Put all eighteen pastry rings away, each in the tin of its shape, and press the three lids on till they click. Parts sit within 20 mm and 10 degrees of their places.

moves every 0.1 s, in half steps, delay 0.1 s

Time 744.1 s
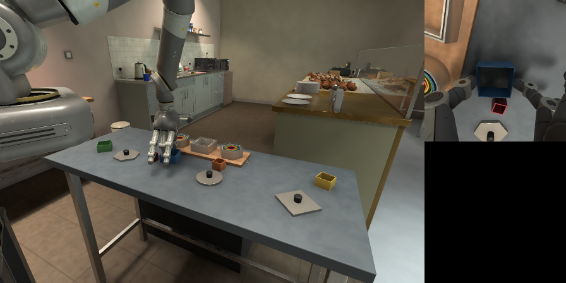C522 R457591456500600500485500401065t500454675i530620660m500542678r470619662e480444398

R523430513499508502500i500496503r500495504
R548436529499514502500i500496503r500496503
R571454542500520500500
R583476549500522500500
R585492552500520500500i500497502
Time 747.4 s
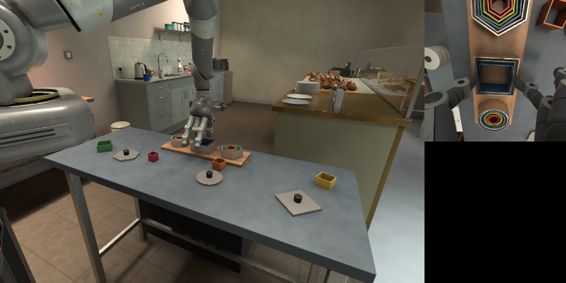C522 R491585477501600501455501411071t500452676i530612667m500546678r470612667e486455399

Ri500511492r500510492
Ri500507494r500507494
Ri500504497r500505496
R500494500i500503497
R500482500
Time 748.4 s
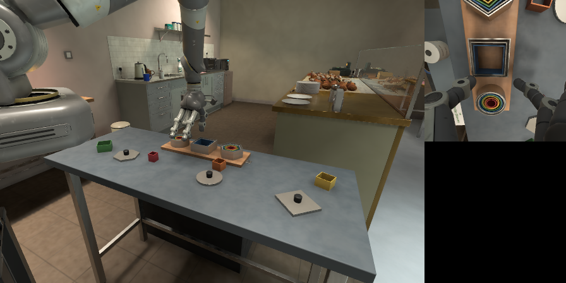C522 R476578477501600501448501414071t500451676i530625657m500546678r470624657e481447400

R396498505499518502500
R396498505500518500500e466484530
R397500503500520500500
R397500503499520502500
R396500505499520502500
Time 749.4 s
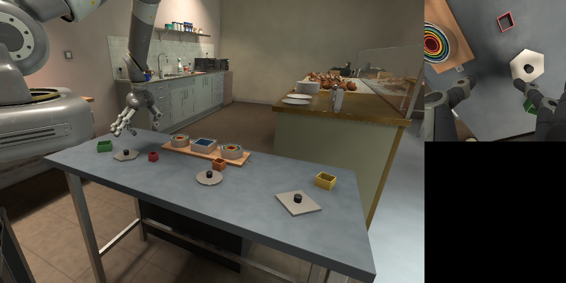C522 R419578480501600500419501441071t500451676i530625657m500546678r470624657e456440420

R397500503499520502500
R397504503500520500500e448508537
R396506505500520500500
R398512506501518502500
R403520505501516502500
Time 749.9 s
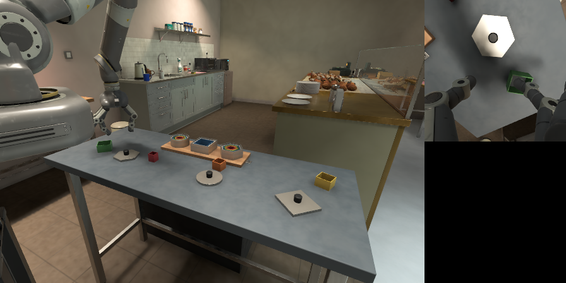C522 R390579482500600500409500458071t500451676i530625657m500546678r470624657e440442430

R418526503500514500500
R439532503500512500500
R462532501502508501500
R484526499501504502500
R494516498
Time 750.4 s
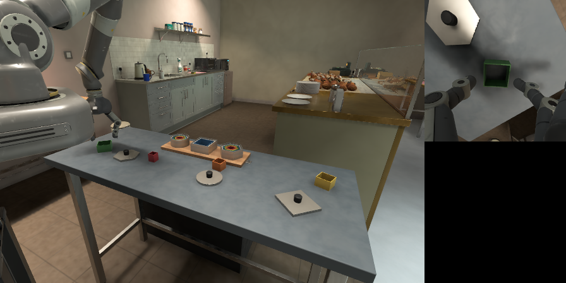C522 R375588482500600500406500467071t500451676i530625657m500546678r470624657e429449437

hold
R500500500500500500500
hold
hold
R500508500t500502500m500498500
R500516500t500503500i500495504m500495500r500495504
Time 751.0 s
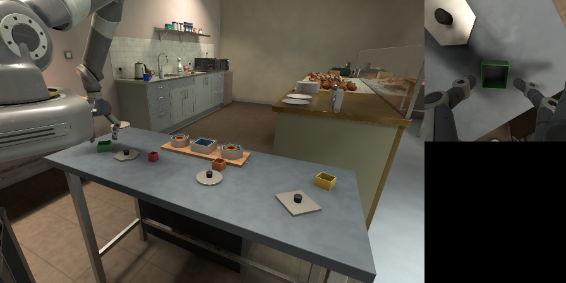C522 R375588482500600500406500467071t500451676i530625657m500546678r470624657e429450438

R500522500t500501500i500500501m500498500r500501500
R502522501t500504500i500496503m500495500r500497503
R500516500t500502500i500503498m500501500r500503498
R498510499m500501500
hold
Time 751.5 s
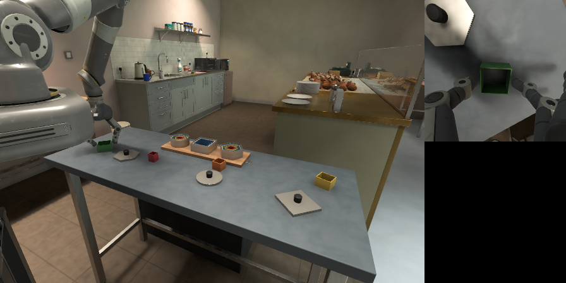C522 R375594483500600500406500467064t500455676i530624658m500542678r470624658e428453440

hold
hold
Rt500505500m500495500
hold
Rt500505500m500495500
Rt500505500m500495500
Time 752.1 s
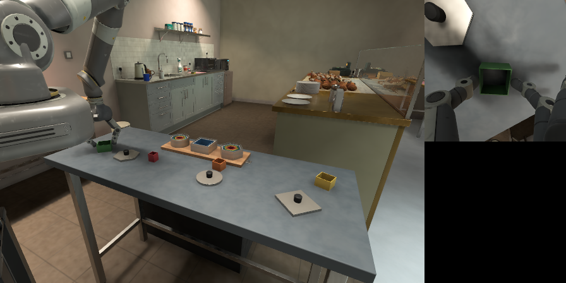C522 R375594482500600500406500467056t500459676i530624657m500539678r470624658e428453440

Rt500502500m500497500
Rt500503499i500497502m500495499r500498502
R501494498t500503499i500495504m500494499r500496504
R502480499i500495504r500495504
R504458499500502500500i500498501r500496504
R511432499500506500500i500501499m500495499r500496503
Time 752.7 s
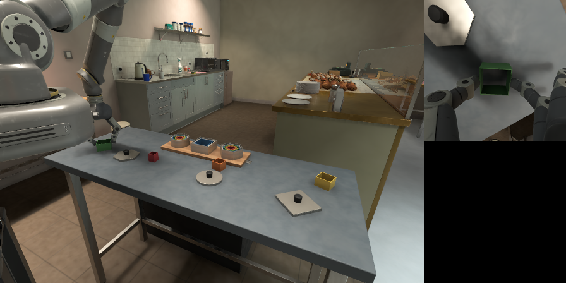C522 R376589482500600500405500468055t500460676i530614666m500538678r470619662e429450438

R534422499498510499500
R565430498498512499500e548454456
R590450497500516500500e559462455
R602468494500520500500
R606482495498520499500
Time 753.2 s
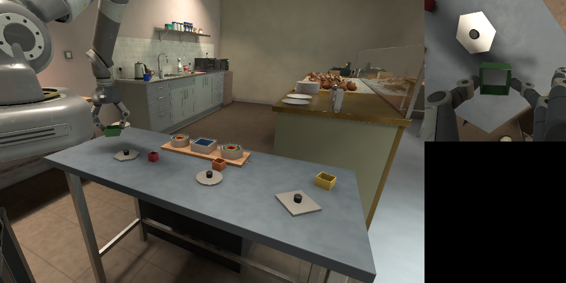C522 R394573482500600501402500481055t500460676i530613667m500538678r470612668e441437426

R607494496498520499500
R610500495500522500500
R610500495500522500500
R610498495498522499500
R609500497498522499500
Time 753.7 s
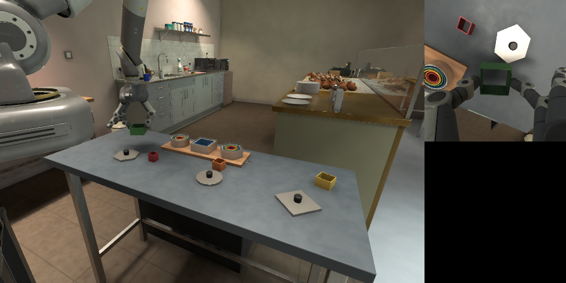C522 R424572480500600500400500501055t500460676i530613667m500538678r470612668e455435416

R609500497501522498500
R608500494501524498500
R608500494501522498500e545510467
R608500494500522500500e544514469
R609500497500522500500
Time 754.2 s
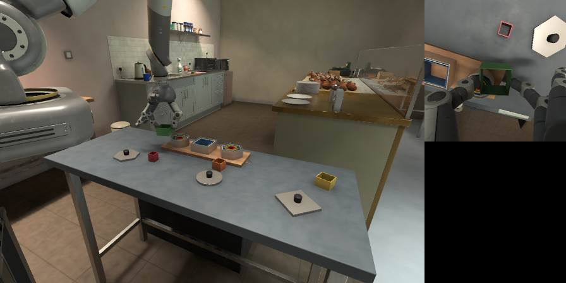C522 R454572479500600500403500522055t500460676i530613667m500538678r470612668e467436407

R609500497500520500500
R606504495501520498500
R606506495501518498500
R595512495500516500500
R578518496500514500500
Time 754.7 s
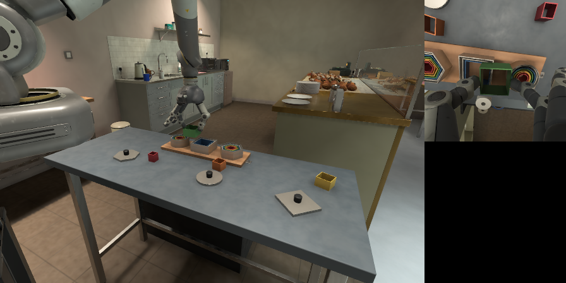C522 R483574478500600500408500540055t500460676i530613667m500538678r470612668e476442402

R552522499501510498500
R527520500
R509514498501502498500
R502506499
hold
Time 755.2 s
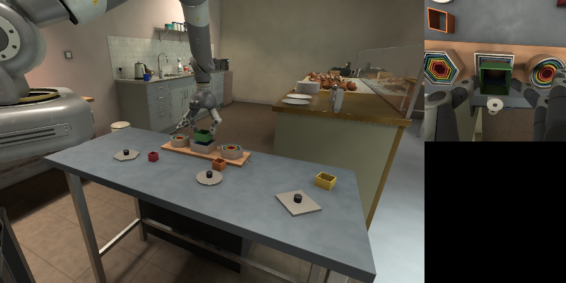C522 R491578477500600500410500544055t500459676i530613667m500538678r470612668e479446402

hold
R500508500
R500518500
R500526500501500502500
R500526500
R500520500
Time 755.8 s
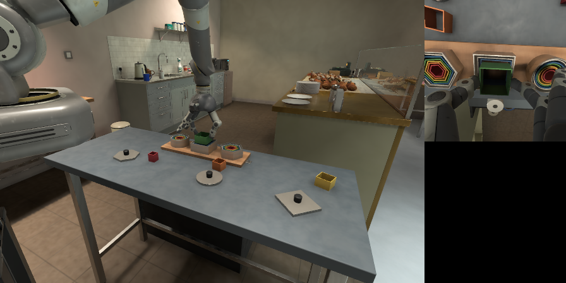C522 R491583477500600500410499544055t500459676i530613667m500538678r470612668e480449403

R500512500
R500506500500498500500
hold
hold
Ri500503498m500496500r500504497
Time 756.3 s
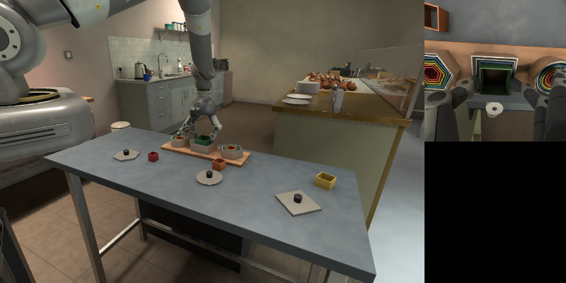C522 R491585477499600500410499544055t500459676i530613667m500538678r470612668e480450404

Rt500501500i500501499m500499500r500501499
Rt500499500i500501500m500501500r500501500
Rt500497500m500502500
Rt500497500m500502500r500501499
Ri500499501
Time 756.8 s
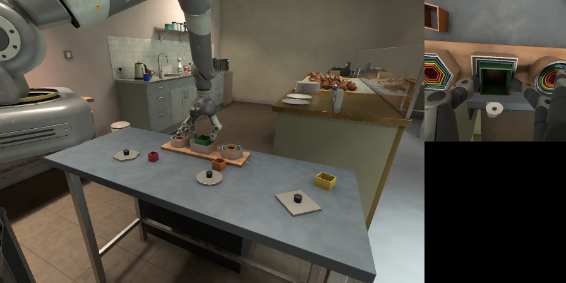C522 R491585477499600500410499544058t500458676i530613666m500540678r470611668e480450404

Ri500504497m500502500r500504497
Ri500508494r500509493
Rr500510492
Ri500506495r500509493
Ri500505496r500506495
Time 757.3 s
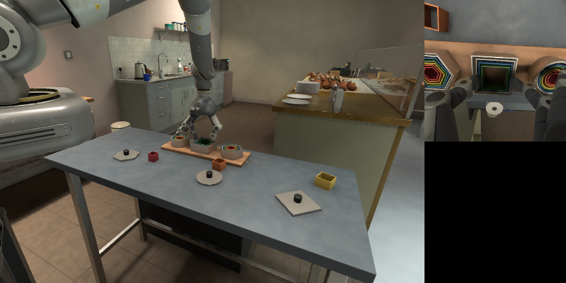C522 R491585477499600500410499544061t500457676i530618663m500541678r470620661e480450404

R500498500i500505496
R500486500i500504496
R506474495500502500500
R528466481500512500500i500503497
R554466466501524498500i500503497
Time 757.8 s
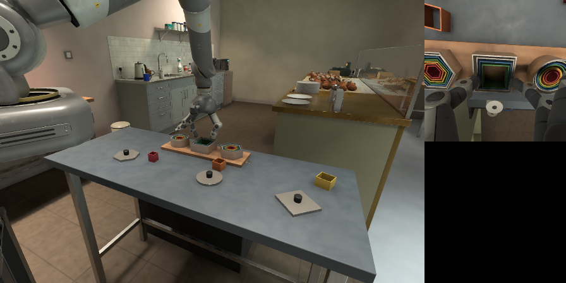C522 R492581477499600500411499545062t500457676i530621660m500541678r470624657e480447401

R572478454501532498500e515486463
R579492450499534496500e519494464
R579500452499536496500i500503497e517500472
R576500455501538496500
R572500454501536496500
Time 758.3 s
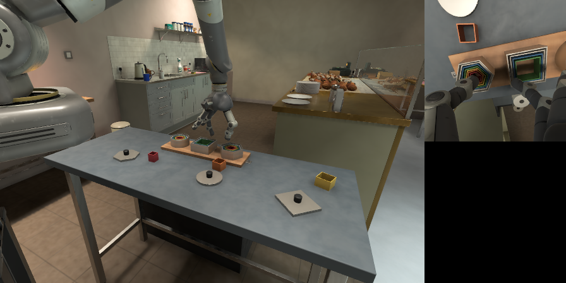C522 R512577464503600500429502571062t500457676i530620661m500541678r470624657e484445392

R572500454499536496500i500503497
R569500458499538498500
R566500459501536498500i500503497
R566500459501536496500i500506494
R566500459499536496500
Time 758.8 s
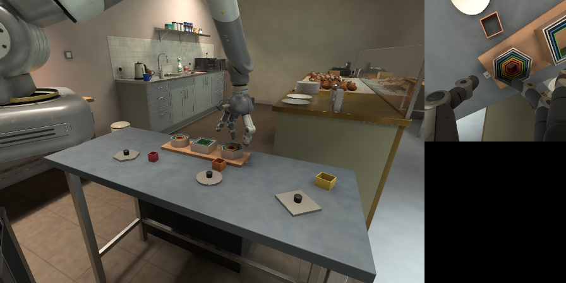C522 R531577452505600499459503591062t500457676i530618663m500541678r470624657e487446387

R564500460499536496500
R564500460499536496500
R566498459499536496500
R564500460501536496500
R564500460501536496500
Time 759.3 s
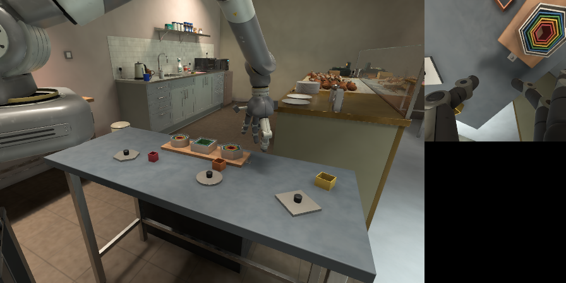C522 R550577441508600497493504600062t500457676i530619662m500541678r470624657e491450385

R566500459499538496500
R566500461499538496500
R566502459499536496500
R569502458502536494500e518532487
R569502458502536494500
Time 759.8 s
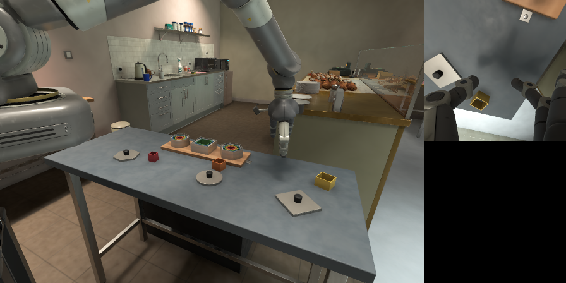C522 R568578430509599493529504596062t500457676i530619662m500541678r470624657e495458383

R571504456499536496500
R574508455499536496500
R576516455501536496500
R576522454501536496500
R564532460499530496500
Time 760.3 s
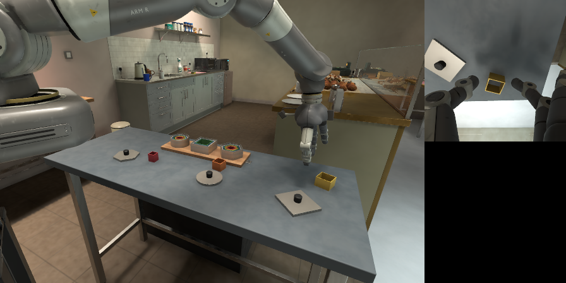C522 R588580417510599491561502579062t500457676i530619662m500541678r470624657e501476383

R548538472499524496500
R527532485501516496500
R512524493501508496500
R505510497499504498500
hold
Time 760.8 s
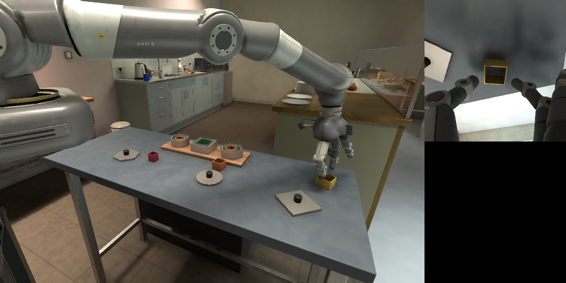C522 R597588411510599489573500568062t500457676i530619662m500541678r470624657e502492384

R501500502
hold
hold
R500508500t500503500m500497500
R500516500i500505496m500495499r500499501
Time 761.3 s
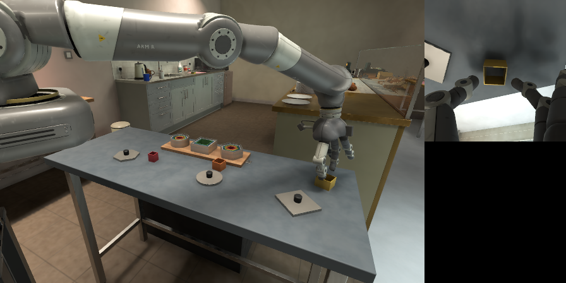C522 R597588411510599488574500568062t500457676i530619662m500541678r470624657e502493384

R500522500i500506495m500497500r500500499
R502522501501498498500t500503500i500504496m500496500r500499500
R500518500t500501500i500504497m500501500r500501499
R500510500m500501500r500505496
R500504500r500505496
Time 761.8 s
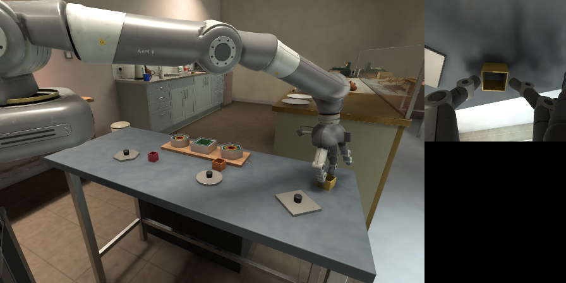C522 R597594411511599489573500568055t500460676i530623658m500537678r470620661e502497384

R500502500
hold
hold
Rt500504500m500496500
Rt500505500m500495500
Rt500505500
